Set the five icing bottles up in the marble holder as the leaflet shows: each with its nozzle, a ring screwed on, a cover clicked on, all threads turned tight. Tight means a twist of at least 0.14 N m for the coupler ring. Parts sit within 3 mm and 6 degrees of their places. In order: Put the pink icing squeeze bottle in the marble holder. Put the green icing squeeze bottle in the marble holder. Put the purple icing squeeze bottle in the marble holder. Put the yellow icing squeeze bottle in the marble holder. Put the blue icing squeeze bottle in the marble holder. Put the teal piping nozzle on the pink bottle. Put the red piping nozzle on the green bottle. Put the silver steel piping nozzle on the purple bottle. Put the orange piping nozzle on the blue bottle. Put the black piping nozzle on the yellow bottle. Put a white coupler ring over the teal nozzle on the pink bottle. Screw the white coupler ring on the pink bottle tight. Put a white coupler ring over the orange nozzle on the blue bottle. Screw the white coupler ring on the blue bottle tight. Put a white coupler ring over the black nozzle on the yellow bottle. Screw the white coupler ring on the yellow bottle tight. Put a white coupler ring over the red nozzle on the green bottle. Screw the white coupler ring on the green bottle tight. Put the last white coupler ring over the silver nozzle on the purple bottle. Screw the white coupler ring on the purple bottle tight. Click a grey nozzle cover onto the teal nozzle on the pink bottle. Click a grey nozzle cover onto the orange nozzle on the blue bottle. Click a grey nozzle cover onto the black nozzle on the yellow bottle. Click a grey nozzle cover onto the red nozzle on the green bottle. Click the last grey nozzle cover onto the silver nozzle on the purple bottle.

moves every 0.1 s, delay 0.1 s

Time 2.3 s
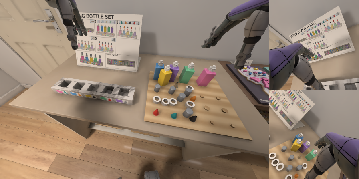C548 R561529313500600500485500599096t515488623i521606624m504606625r487607622e622520260 L455526334500600500515500401096t515512623i521394624m504394625r487393622e400508272

hold
R506500498500501500500
R515500496500504500500
R529499493500509500500
R543499489500514500500
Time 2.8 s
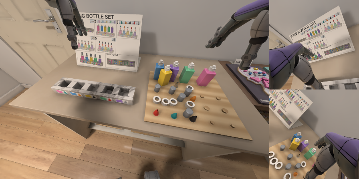C548 R565529312500600500489500599096t515488623i521606624m504606625r487607622e623521257 L455526334500600500515500401096t515512623i521394624m504394625r487393622e400508272

R554499486500519500500
R560498485500523500500
R558498486500522500500
R553499487500519499500e502506468
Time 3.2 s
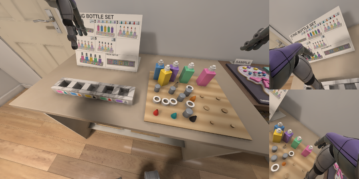C548 R587528306499600501517500598096t515488623i521606624m504606625r487607622e626523240 L455526334500600500515500401096t515512623i521394624m504394625r487393622e400508272

R541499489499514499500
R527499493499508500500
R514500497500504500500
R506500499
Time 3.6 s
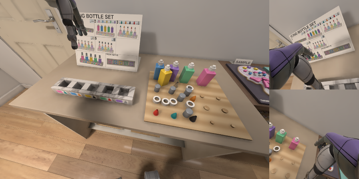C548 R602528302499600500534500594096t515488623i521606624m504606625r487607622e627525230 L455526334500600500515500401096t515512623i521394624m504394625r487393622e400508272

hold
hold
hold
R500501500
L500501500
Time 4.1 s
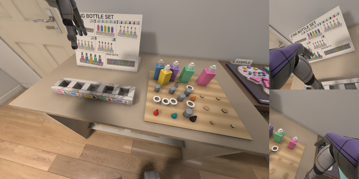C548 R603528302500600500535500594096t515488623i521606624m504606625r487607622e627525228 L455526334500600500515500401096t515512623i521394624m504394625r487393622e400508272

Re500497498 Le499498499
hold
Re500493494 Le499495498
Re500491492 Le498496498
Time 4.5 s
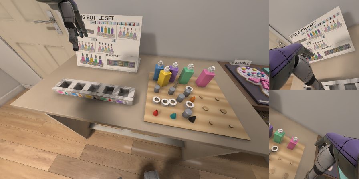C548 R603530302500600500535500594096t515488623i521606624m504606625r487607622e627526228 L455528334500600500515500401096t515512623i521394624m504394625r487393622e400509272

Re500489491 Le499493498
Re500489491 L500501500e498493497
R500502500e500488491 Le498493497
Re500486490 Le498492497
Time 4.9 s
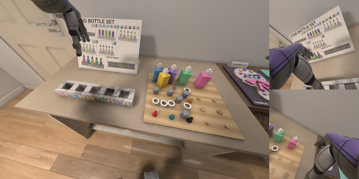C548 R603535304500600500535500594096t515488623i521606624m504606625r487607622e626527226 L454533336500600500515500401096t515512623i521394624m504394625r487393622e399512272

Re500485489 L500501500e498490496
Re499484489 Le498491497
Re500483490 Le498490496
Re500482490 Le498488496
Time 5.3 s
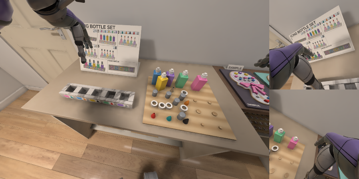C548 R603542305500600500535500594096t515488623i521606624m504606625r487607622e626529223 L454541337500600500515500401096t515512623i521394624m504394625r487393622e398515273

Re500480490 Le498487496
R500501500e500479490 Le498487496
Re500479491 Le499486495
Re500478492 L500501500e499486495
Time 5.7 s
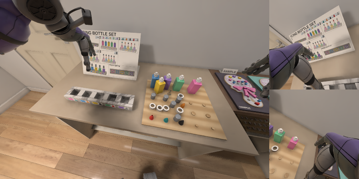C548 R602553308500600500535500594096t515488623i521606624m504606625r487607622e626531221 L454551340500600500515500401096t515512623i521394624m504394625r487393622e397520273

Re500477492 Le500485495
R500500500500500500500e501477493 L500501500e500484495
Re501477494 Le501485495
R500501500e501477495 Le501485495
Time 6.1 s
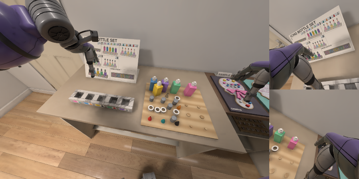C548 R602563311500600500535500594096t515488623i521606624m504606625r487607622e625532221 L453561343500600500515500401096t515512623i521394624m504394625r487393622e396524274

Re501479496 Le502485495
Re502481498 Le503487495
R500499500e502479498 Le504485494
Re503477499 Le504483493
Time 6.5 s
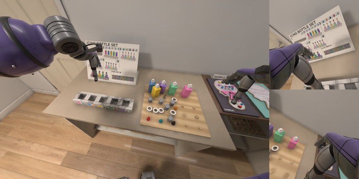C548 R601573315500600500535500594096t515488623i521606624m504606625r487607622e625533224 L453571347500600500515500401096t515512623i521394624m504394625r487393622e396528276

Re503478500 Le505482493
Re503480501 Le506483492
Re503481501 Le507485492
R500499500e503483501 L500499500e507487493
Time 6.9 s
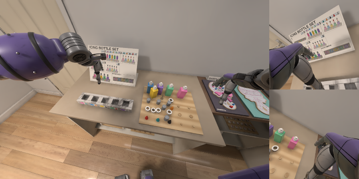C548 R600583321500600500535500594096t515488623i521606624m504606625r487607622e625534230 L452581353500600500515500401096t515512623i521394624m504394625r487393622e397531280

Re502486502 Le506489494
R500499500e502490501 L500499500e505491495
Re501491501 L500498500e505492495
Le504493496
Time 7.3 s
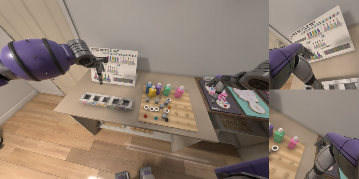C548 R599589327500600500535500594096t515488623i521606624m504606625r487607622e626534236 L451587359500600500515500401096t515512623i521394624m504394625r487393622e399532283

R500498500 L500497500
Re501497500 Le502497497
hold
hold
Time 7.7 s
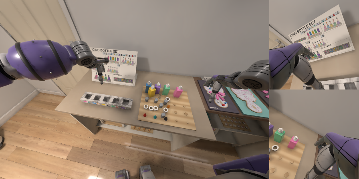C548 R599591330500600500535500594096t515488623i521606624m504606625r487607622e626534240 L451589362500600500515500401096t515512623i521394624m504394625r487393622e400533285

hold
hold
hold
L500499500
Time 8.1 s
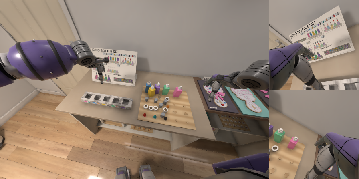C548 R599591330500600500535500594096t515488623i521606624m504606625r487607622e626534240 L451589362500600500515500401096t515512623i521394624m504394625r487393622e400532285

B501498496
B504492487
B508484474
B512476461
B515470451
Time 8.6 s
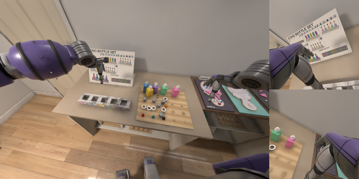C548 R599591330500600500535500594096t515488623i521606624m504606625r487607622e627534240 L451589362500600500515500401096t515512623i521394624m504394625r487393622e401532285

R502501501 B516467447
B516465444
B515468447
B514471452
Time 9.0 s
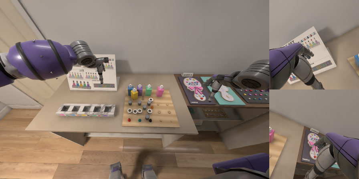C548 R599591330500600500535500594096t515488623i521606624m504606625r487607622e626534240 L451589362500600500515500401096t515512623i521394624m504394625r487393622e400532284

B511477463
B508484474
B504493487
hold
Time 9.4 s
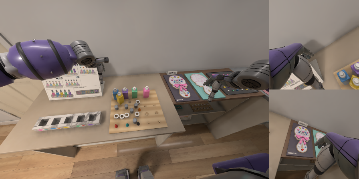C548 R599591330499600500535500594096t515488623i521606624m504606625r487607622e625534239 L450589362500600500515500401096t515512623i521394624m504394625r487393622e400532284

hold
hold
hold
hold
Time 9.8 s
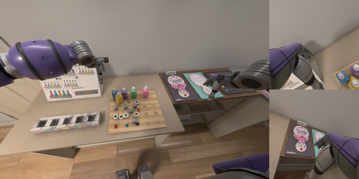C548 R599591330500600500535500594096t515488623i521606624m504606625r487607622e626534240 L451589362500600500515500401096t515512623i521394624m504394625r487393622e401532285

hold
hold
hold
hold
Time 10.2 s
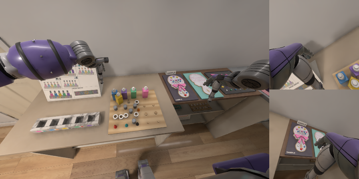C548 R599591330500600500535500594096t515488623i521606624m504606625r487607622e626534240 L451589362500600500515500401096t515512623i521394624m504394625r487393622e400532285

Li501500500r500516501
L500500500i502500500m501500500r500544493
Lm502500500r502563465
Li502500500r503549448
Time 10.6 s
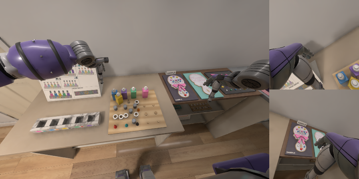C548 R599591330500600500535500594096t515488623i521606624m504606625r487607622e626534240 L451589362500600500515500401096t515512623i522395624m504394625r487411622e400532285

Lr502521456
Lr501504479
Lr500501493
Lt500499500i500504501m500502500r500501496
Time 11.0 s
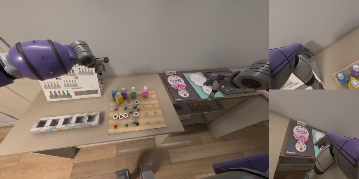C548 R599591330500600500535500594096t515488623i521606624m504606625r487607622e626534240 L451589362500600500515500401096t515512623i524395624m506394625r490459571e400532285

L507501500t500493501i500510501m500507500
L516502501t500489501i500514501m500512500
L530505502t500485501i500512500m500512500
L543507503t500487500i500511500m500512500
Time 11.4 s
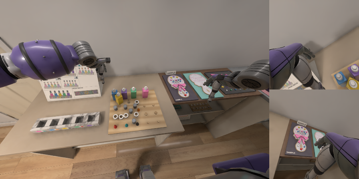C548 R599591330500600500535500594096t515488623i521606624m504606625r487607622e626534240 L454590362500600500515500401088t515506624i524405626m506400625r490460567e402533286

L554508504500501500500t500488500i500504500m500512500e535504524
L558508504t500494500i500504500m500505500e541504524
L560509504500501500500t500496500i500503500m500505500e545506523
L559510503500501500500t500492500i500504500r500500499e547507520
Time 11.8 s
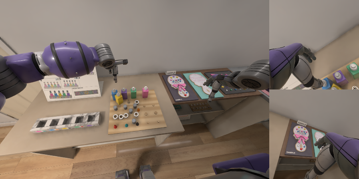C548 R599591330500600500535500594096t515488623i521606624m504606625r487607622e626534240 L474593363500600500514500401062t515491624i524414626m506414625r490460567e416535295

L561511503t500499500i500501500m500501500e551508517
L560511504501501500500i500501500m500501500e553509513
L558514504501502500500e553511509
L557519503e554517505
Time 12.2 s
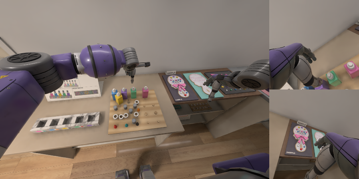C548 R599591330500600500535500594096t515488623i521606624m504606625r487607622e626534240 L499597365500600500513500401057t515488624i524417626m506416625r490460566e437538302

L549522503e549523499
L536524502e539525495
L522522501e526522493
L510516501e513517495
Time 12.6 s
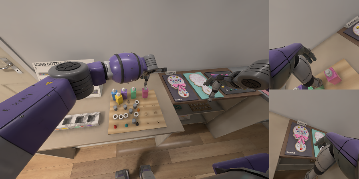C548 R599591330500600500535500594096t515488623i521606624m504606625r487607622e625534240 L519606366500600500512500401058t515489624i524417626m506417625r490460566e457546302

L502508501e504509497
L500504500
R500500500
hold
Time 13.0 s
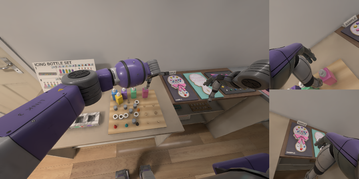C548 R599591330500600500535500594096t515488623i521606624m504606625r487607622e626534240 L522610366500600500512500401058t515489624i524417626m506417625r490460566e461551301

hold
hold
L501508500
L502517500
L502525500
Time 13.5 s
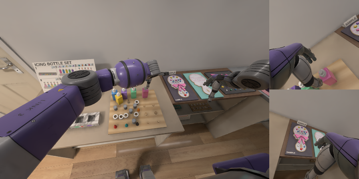C548 R599591330500600500535500594096t515488623i521606624m504606625r487607622e626534240 L522611366500600500512500401058t515489624i524417626m506417625r490460566e461551301

L501527501500499500500
L500531500
L500530499e510519491
L500524500e508516492
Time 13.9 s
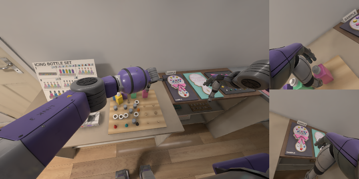C548 R599591330500600500535500594096t515488623i521606624m504606625r487607622e626534240 L522623366500600500512500401058t515489624i524417626m506417625r490460566e465557298

L500516500e506510494
L500508500
hold
hold
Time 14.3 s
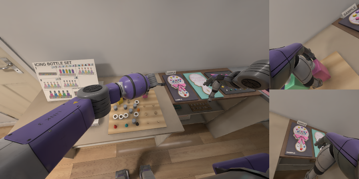C548 R599591330500600500535500594096t515488623i521606624m504606625r487607622e626534240 L522630366500600500512500401058t515489624i524417626m506417625r490460566e468562295

hold
Lt500497500i500502500m501503500
Lt500495500i500505500m501505500
Lm500505500
Lt500496500i500505500m500505500
